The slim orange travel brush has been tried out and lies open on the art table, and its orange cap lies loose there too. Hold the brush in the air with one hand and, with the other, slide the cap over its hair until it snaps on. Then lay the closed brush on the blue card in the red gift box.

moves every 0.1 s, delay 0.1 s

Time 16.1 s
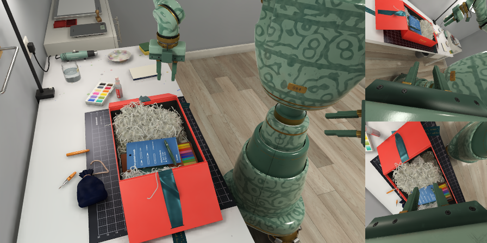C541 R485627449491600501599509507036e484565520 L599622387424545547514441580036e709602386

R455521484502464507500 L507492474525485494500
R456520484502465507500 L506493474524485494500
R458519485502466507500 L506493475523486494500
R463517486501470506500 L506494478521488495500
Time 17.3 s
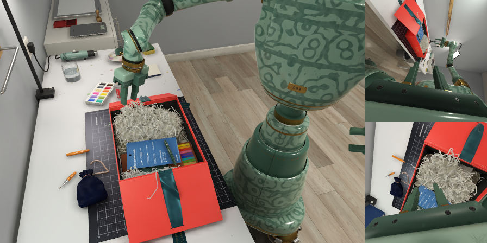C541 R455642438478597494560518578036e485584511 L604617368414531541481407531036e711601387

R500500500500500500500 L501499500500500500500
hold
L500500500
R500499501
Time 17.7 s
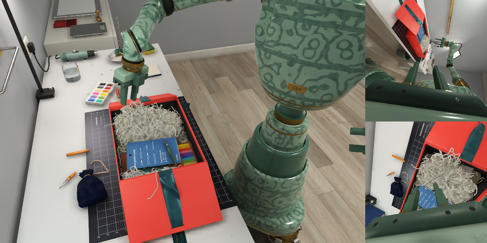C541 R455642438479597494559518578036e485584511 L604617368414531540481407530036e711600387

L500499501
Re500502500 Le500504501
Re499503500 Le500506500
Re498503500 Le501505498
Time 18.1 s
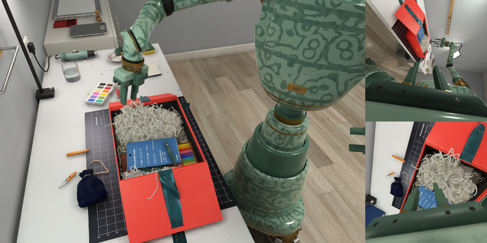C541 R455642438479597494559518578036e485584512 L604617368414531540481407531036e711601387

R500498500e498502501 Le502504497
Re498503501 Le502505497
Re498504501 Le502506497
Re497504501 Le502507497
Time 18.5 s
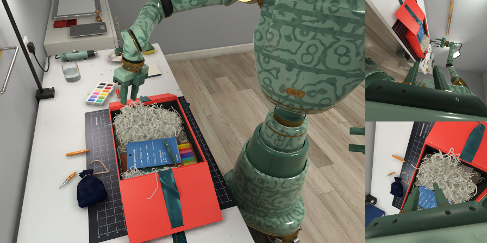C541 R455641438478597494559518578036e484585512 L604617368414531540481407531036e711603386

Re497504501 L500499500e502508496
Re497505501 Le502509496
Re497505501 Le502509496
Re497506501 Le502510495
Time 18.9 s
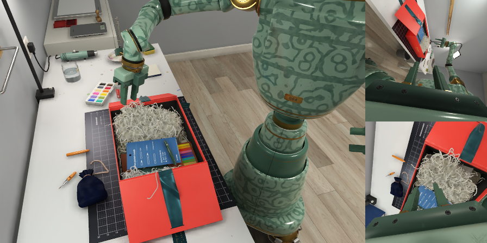C541 R455641438478597494559518578036e483587512 L604616368414531540481407531036e712607384

R500499501e497506501 Le502511495
Re497506501 Le502511494
Re497506500 Le502511494
Re497506500 Le502511494
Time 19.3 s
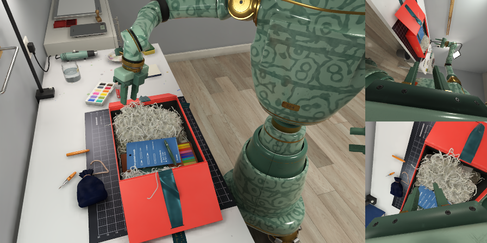C541 R455641438478597494559518578036e481590513 L604616368414531540481407531036e713611382

Re497506500 Le501511494
Re497506500 L501499500e501511494
Re498505500 Le501511493
Re498506500 Le501512493
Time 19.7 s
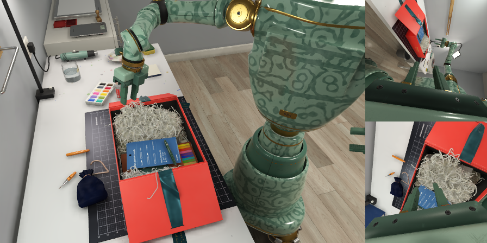C541 R455641438478597494559518579036e480592513 L604616368414531540481407531036e713616379

R500499501e498506500 Le500512493
Re499505500 Le500512493
R500500501e499505500 Le500512492
Re499505500 Le499513492
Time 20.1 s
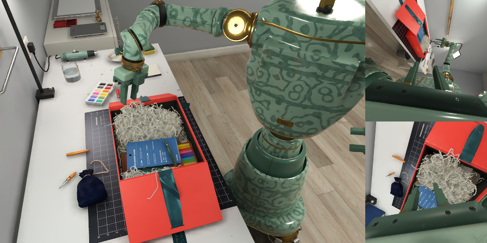C541 R455641438478597493559518578036e479595513 L604616368414531540481407531036e713621376

Re500505499 Le499513492
Re500504499 Le499513492
Re501503499 Le498513492
Re501502500 Le498512492
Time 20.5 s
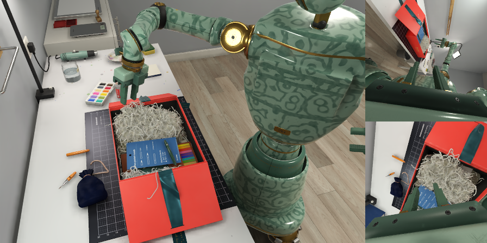C541 R455641438478597494559518579036e479597513 L604616368414531540481407531036e713626373

R500500501e502502499 Le498511492
Re502503499 Le498512491
Re503504499 L500500500e497513491
Re503504499 Le497512491
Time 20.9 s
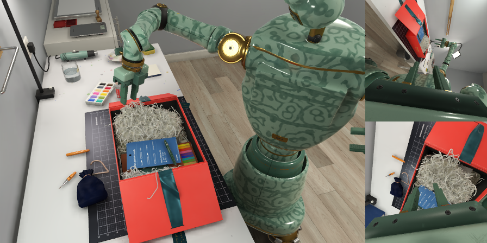C541 R455641438478597494559518579036e480598513 L604616368414531540481407531036e712631369

Re504504498 Le497511491
Re504505498 Le497512490
Re504505498 Le496512490
R500500500e504505498 L500500500e496511491
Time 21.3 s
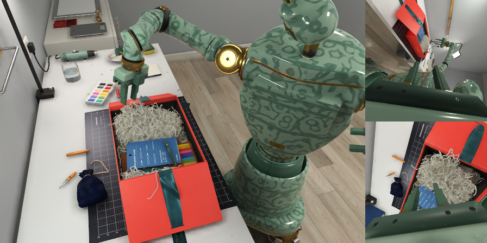C541 R455641438478597493559518579036e482600512 L604616368414531540481407531036e711636365

R500500501e504505498 Le497510491
Re505506498 Le496510491
Re505507497 L500500500e496510490
Re504506497 Le496509491
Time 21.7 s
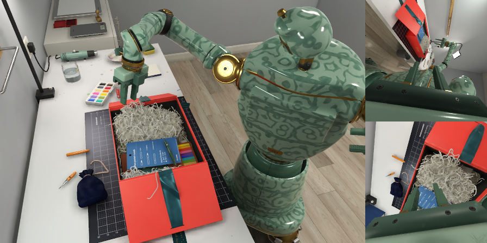C541 R455641438478597493559518579036e484602511 L604616368414531540481407531036e709640361

R500500500e504504498 Le496507493
Re503503498 Le497506494
R500501501e502504498 Le497506495
Re502503498 L500501500e497505495
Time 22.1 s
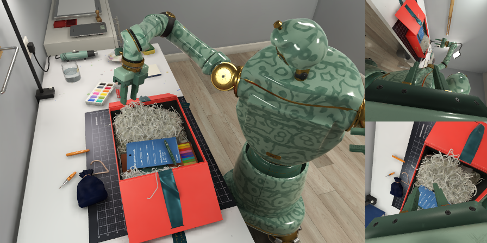C541 R455641438478597494559518579036e485604510 L604616368414531540481407531036e708643358

Le497505496
hold
L500500500
Re500502499 Le499501498
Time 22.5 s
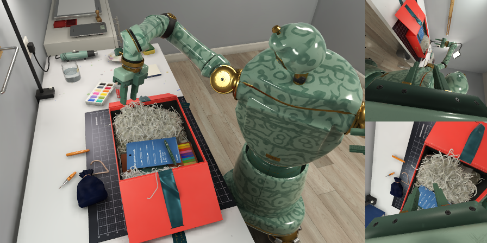C541 R455641438478597494559518579036e486605510 L604616368414531541481407531036e707645356

hold
hold
hold
hold
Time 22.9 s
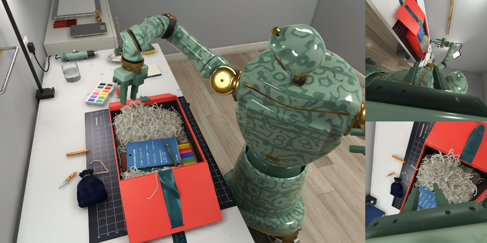C541 R455641438478597494559518579036e486605510 L604617368414531541481407531036e707645356

R492505497501497501500
R481508493502492502500
R468512489503487503500
R458516486503483504500
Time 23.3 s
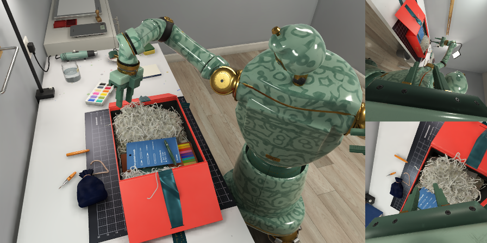C541 R449644436477597494552518584036e484608508 L604617368414531541481407531036e707645356

R453519484504481505500
R451520484504480505500
R453521485504480505500
R454524485504479506500
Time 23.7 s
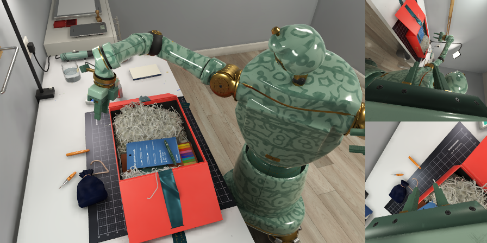C541 R429652430474596493526514596036e474617498 L604617368414531541481407531036e707645356

R458531486504478507500
R464538488505478507500
R475543492505479507500
R484545495504481506500
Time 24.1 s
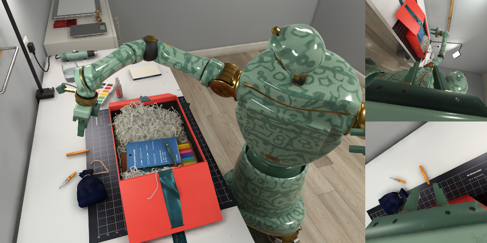C541 R412667425469595492493506600036e470618490 L604617368414531541481407531036e707645356

R491538497503485505500
R494527498502489503500
R497514498501494502500
R499504499
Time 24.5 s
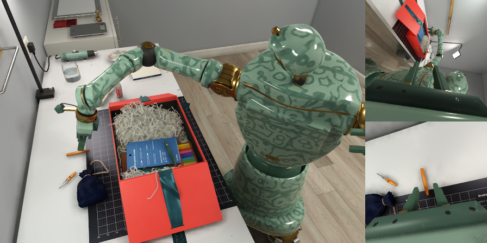C541 R408682423466594490473500596036e469624488 L604617368414531541481407531036e707645356

hold
R501500500500500500500
hold
hold
hold
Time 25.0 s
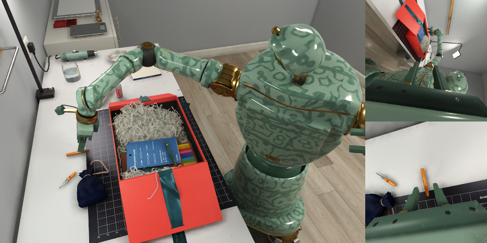C541 R408682423466593490472500596036e469624488 L604617368414531541481407530036e707645356

hold
hold
R500499501
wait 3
R502506499
R503512499500501501500
R503513500
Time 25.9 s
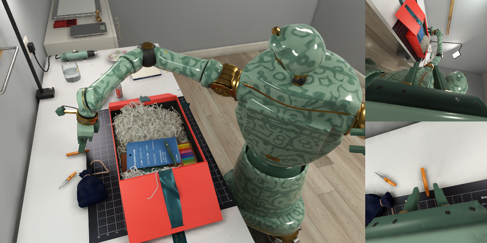C541 R409684423465593490473500596036e469624488 L604617368414531541481407531036e707645356

R502510500
R501508500
R500506500
R500503501
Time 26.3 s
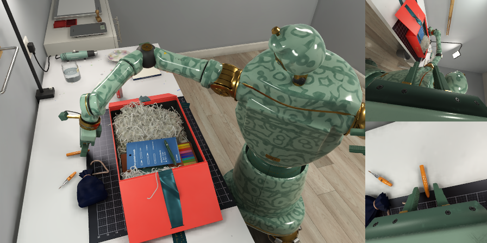C541 R409689423465593491473499596036e468625488 L604617368414531541481407531036e707645356

hold
hold
R500501500500500500464
hold
hold
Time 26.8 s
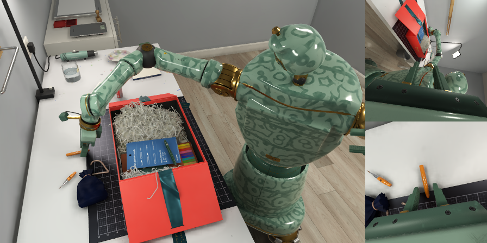C541 R409689423464593491473499596020e468625488 L604617368414531541481407531036e707645356

R500501500
L499499501
L496500500
L493501499
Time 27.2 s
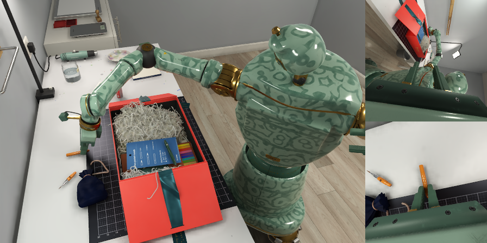C541 R409689423464593491473499596011e468625487 L603617368414531541481407530036e707645356

L487501498500500499500
R501499500 L480502497
R502491499499499499500 L472503495499500498500
R504479498497498498500 L467504494
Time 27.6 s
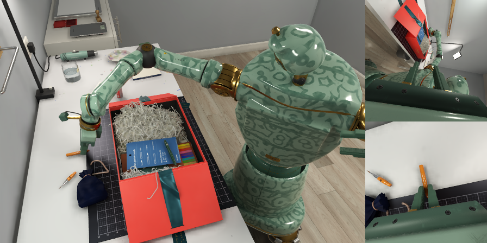C541 R409689423465593491473499596011e468625488 L596618367414532541480407530036e700647349

R507465496496498497500 L464504494499499498500
R510455494496497496500 L463504495499499498500
R513450492495496496500 L463504494499500498500
R517451489495495496500 L464505493
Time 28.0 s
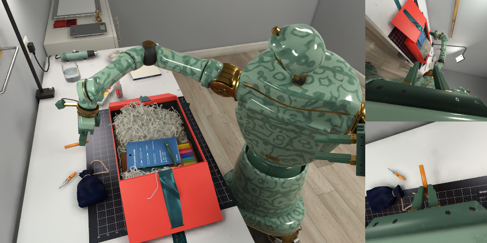C541 R413673420469594484469507595011e469624490 L580620365416535541477408532036e684647338

R525457483493494495500 L463504493500499498500
R534465478491493494500 L463504493500499498500
R541476475490493494500 L463504494499499499500
R545485472490493494500 L464505494499499499500
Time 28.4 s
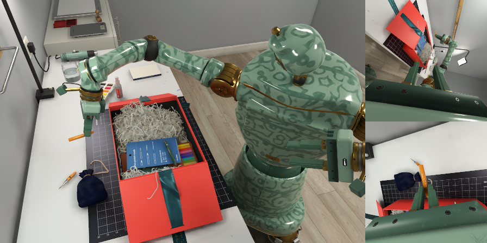C541 R425656412478593470462520590011e471619491 L564622362417538541474409532036e668646332

R547489470490492493500e499505501 L464504493500499498500
R548490470489492493500e499503500 L463504493500500498500
R547490471489493493500e500499499 L463504493499500498500
R548489471489493494500 L464504493
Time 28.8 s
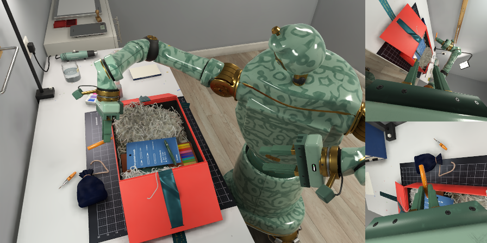C541 R444651399490589455455536581011e471619492 L548624359418541541471410533036e653643329

R548490471490493494500 L464505493500499499500
R548489470490493494500 L463504493500499499500
R548489471489493493500 L463504493499499498500
R548489471489492493500 L464504493
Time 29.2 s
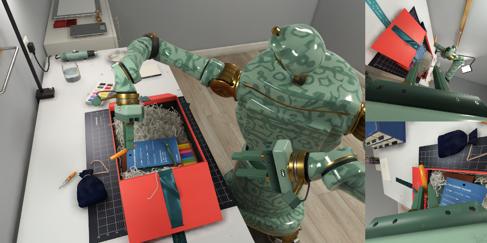C541 R465647386502581442451551570011e471616490 L531626356419543540469411534036e639641330

R547489471489492494500 L464504493500499499500
R546489472490493494500 L464504492500500499500
R541490476491494494500 L463504493500500498500
R534492480492495495500 L463505495500499498500
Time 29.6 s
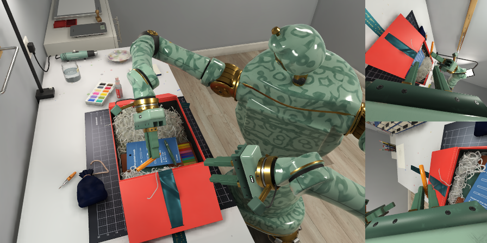C541 R484642374516572432449565556011e471611485 L515628353421546540466412535036e624638333

R522495487495496497500 L463506497499499499500
R510497494497498499500 L465508500499499499500
R504499498 L468510506
L473512512
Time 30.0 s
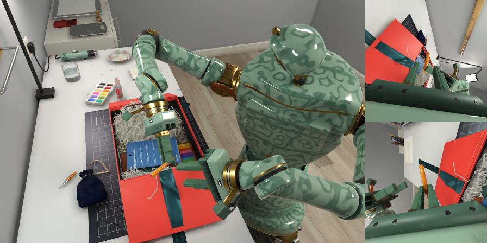C541 R492640369521567428449570550011e471608481 L501631353422549539464414535036e610634339

R502499500 L481512512
R503499499 L488509510
R503499499499500499500 L494504506
L497502503
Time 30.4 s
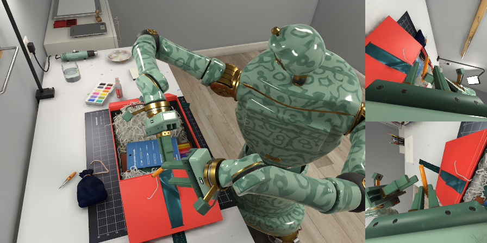C541 R493640369521566428449570549011e472608480 L492637358422549539464414535036e602635344

L499500501
R501499500
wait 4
L501499501
hold
L501499501
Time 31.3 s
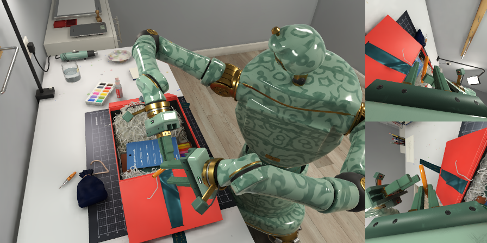C541 R493640368522565428450571549011e471608480 L491637358422549539464414535036e602636344

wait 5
L497502504501500500500
L493505507
L490507509
L490507510501500499500
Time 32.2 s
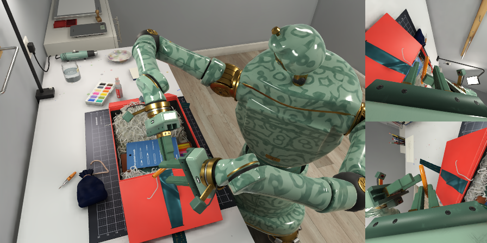C541 R493640368522565428450571549011e471608480 L490638360422548539464413534036e600636345

L493505508
L496503505
hold
hold
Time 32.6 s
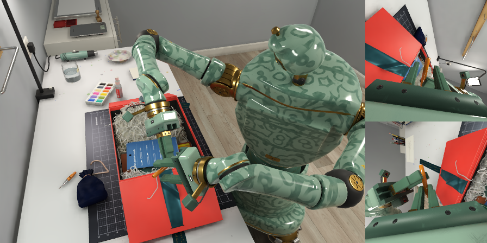C541 R493640368522565428450571549011e471608480 L486641363422549540463413533036e597637348

L500499500500500500464
hold
hold
L501499501
hold
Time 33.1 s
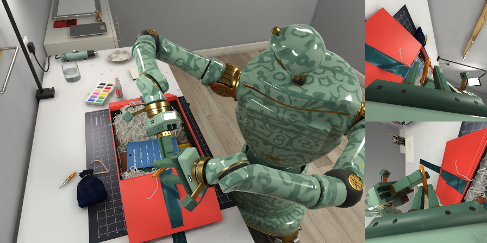C541 R493640368522565428450571549011e471608480 L486641363422549540463413533036e597637348

hold
hold
hold
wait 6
R500499501500500500513
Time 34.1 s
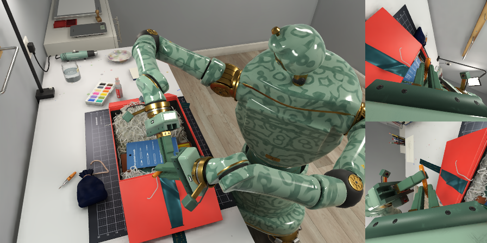C541 R493640368522565428450571549011e471608480 L486641363422549540463413533011e597637348

hold
hold
hold
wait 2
R499496504
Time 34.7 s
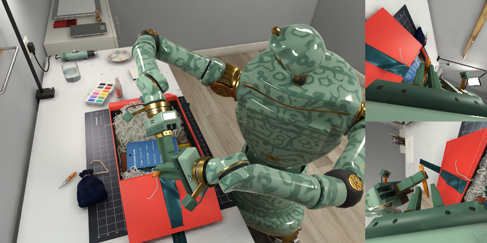C541 R493640368522565428450571549024e471608480 L486641363422549540463413533011e597637348

R495489511
R485487516501499502500
R473491518503498504500
R462500516505497507512
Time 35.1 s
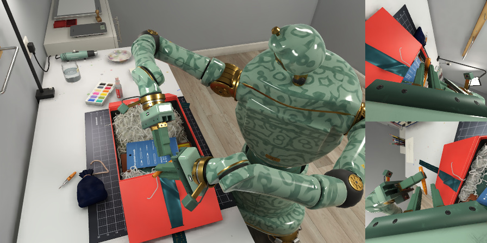C541 R488636373521567428448570549024e471610484 L486641363422549540463413533011e597637348

R454509514506496510500
R450514513507496511500 L500499501496501502500
R448515512508496511500 L500498501490504505500
R448515512508496512500 L500497502482508509500
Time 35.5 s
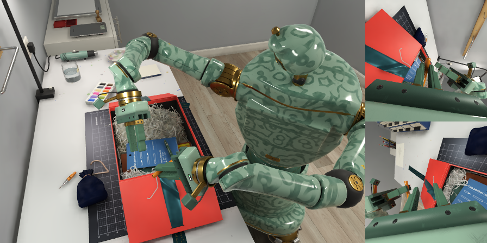C541 R468640380516575436436557552036e471614485 L486641363422549539465414537011e597637348

R448515512508496512500 L499496502475512513500
R448515512507496511500 L499496502470514515500
R447515512507496511500 L499496503468515516500
R448514512508497512500 L498496503468515516500
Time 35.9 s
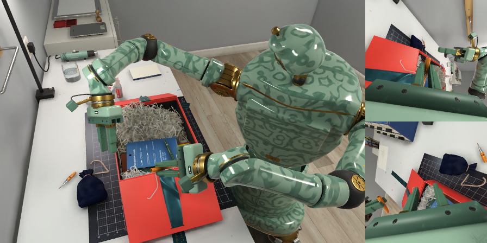C541 R446647385507584446425540553036e470613482 L486639364419547534491432572011e598637347

R448514512508497512500 L498495503468515517500
R448515511507496512500 L499495503468515516500
R448517511507496513500 L499496503467514514500
R454525510508496512500e496512481 L499496503466513514500
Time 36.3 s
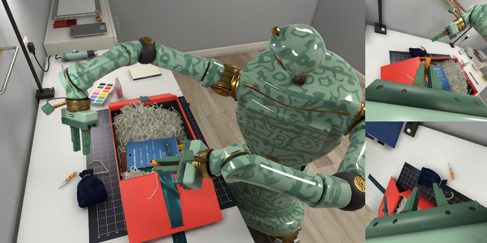C541 R423654390496589455417522551036e469612474 L485638365415543531522476594011e600637346

R464535509507497510500 L499496503466513514500
R473544507506497508500 L499495503466513513500
R482547505505497507500 L499495503465513513500
R489541503505498505500 L499495503465513513500
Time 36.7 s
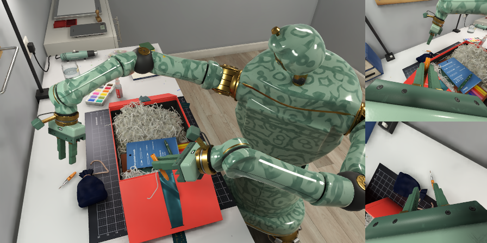C541 R409670394487592464412506548036e467618467 L484636366412540526539531587011e601635345

R494530502503499504500 L499495503466512512500
R497518501 L499496503465511511500
R499508501501500501500 L499495503464511511500
R500502500 L499495503464511510500
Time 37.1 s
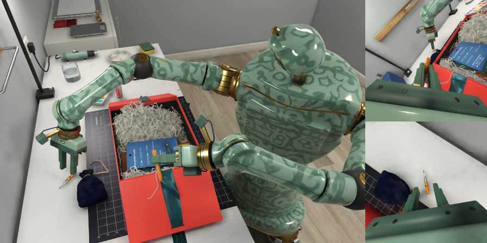C541 R407682394483593468412500547036e466623465 L483634367409536521542576549011e602633344

L500496503464510510500
L499496503465509510500
L499496503468509509500
L500496502476507506500
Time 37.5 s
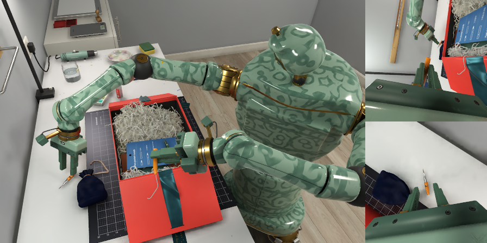C541 R407682394483593468411500547036e466623464 L482633368407532516532595497011e603629344

L500497502486504504500
L500499501493502502500
L500499500497501501500
L501499500
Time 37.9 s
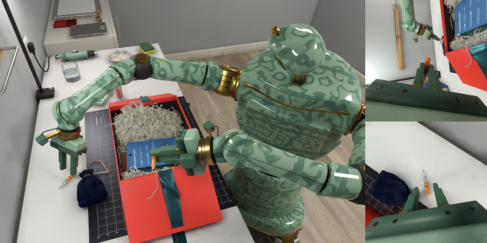C541 R407682394483593468411500547036e466623464 L482632369406530516526594476011e603627344

hold
L501499501500500500500
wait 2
R501506501499500500488
R501513501499501500500
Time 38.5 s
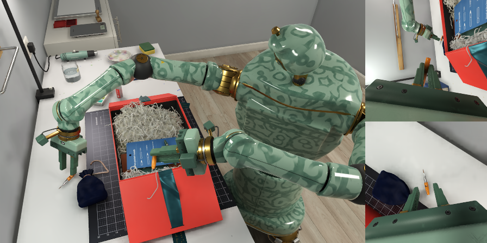C541 R407682394483593468412500547036e466623464 L482632369406530516526593476011e604627344

R501514500
R501511500500501500500
R501508500
R500506501
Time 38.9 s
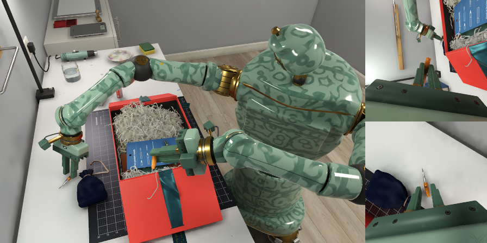C541 R407688394483593468412500548024e465625464 L482632369406530516526593476011e604627344

R500503501
hold
hold
hold
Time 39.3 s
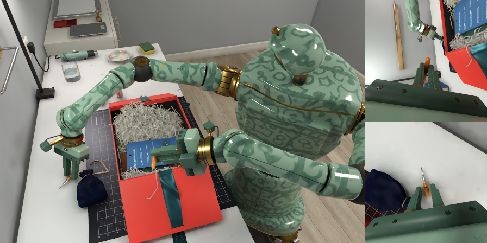C541 R407690394483593468412500548024e465625464 L482632369406530516526593476011e604627344

R500500500
R501501500
hold
hold
R500499501
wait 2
